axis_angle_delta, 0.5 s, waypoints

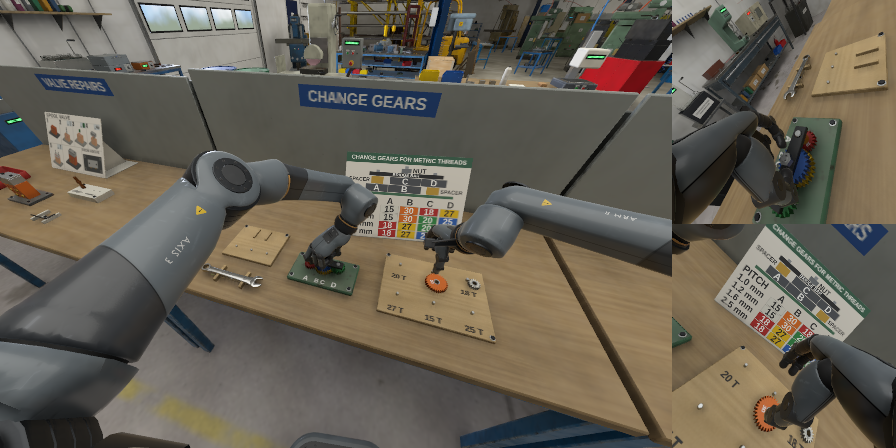R 546 -202 138, 1 0 -100, 100 0 1, 60, tips 17 8 124, 27 85 124, 6 84 125, -13 40 66. L 557 96 62, 3 0 -100, 61 -79 2, 17, tips 17 -23 108, 26 -70 109, 6 -44 74, -13 -40 66. Base. Head 7 42. Camera 133 10 602, 74 9 -67, 12 -99 0

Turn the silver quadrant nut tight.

right position: 0.0 0.1 0.0; rotation: -0.77 0.57 -0.28 0.2; gripper: 6.0; thumb: 0.0 0.0 0.0; index: 0.0 0.0 0.0; middle: 0.0 0.0 0.0; ring: 0.0 0.0 -0.1
left position: 0.2 -0.2 -0.2; rotation: -0.02 0.00 1.00 61.1; gripper: 1.7; thumb: 0.0 0.0 0.0; index: 0.0 0.1 0.0; middle: 0.0 0.0 0.0; ring: 0.0 0.0 0.0
base: 0.0 0.0 0.0
head: 0.2 0.0
